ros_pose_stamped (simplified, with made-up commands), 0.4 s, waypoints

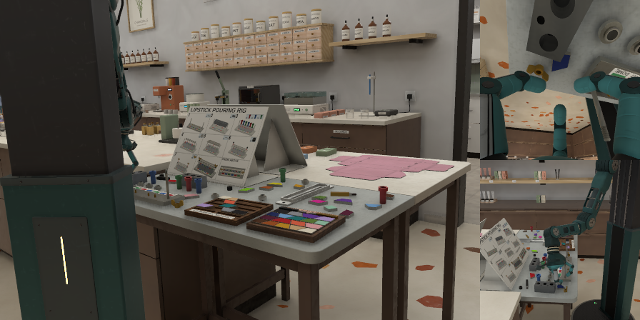R 484 171 54, -30 8 -95, -68 -71 15, 42, tips 0 -29 137, 25 15 136, -25 15 137. Base. Camera -947 -469 362, 97 13 -18, 13 -99 -5
pose: {position: {x: 0.4841, y: 0.1706, z: 0.0535}, orientation: {x: 0.913, y: -0.378, z: -0.154, w: 0.020}}
gripper: {position: 0.0418}
thumb: {thumb_x: 0.0000, thumb_y: -0.0294, thumb_z: 0.1366}
index: {index_x: 0.0253, index_y: 0.0146, index_z: 0.1362}
middle: {middle_x: -0.0251, middle_y: 0.0145, middle_z: 0.1367}
base: {forward: 0.0000, left: 0.0000, turn_left: 0.000}

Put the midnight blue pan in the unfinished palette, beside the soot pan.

pose: {position: {x: 0.4835, y: 0.1703, z: 0.0088}, orientation: {x: 0.913, y: -0.378, z: -0.154, w: 0.020}}
gripper: {position: 0.0426}
thumb: {thumb_x: 0.0000, thumb_y: -0.0299, thumb_z: 0.1364}
index: {index_x: 0.0250, index_y: 0.0150, index_z: 0.1366}
middle: {middle_x: -0.0257, middle_y: 0.0144, middle_z: 0.1360}
base: {forward: -0.0001, left: 0.0000, turn_left: 0.000}
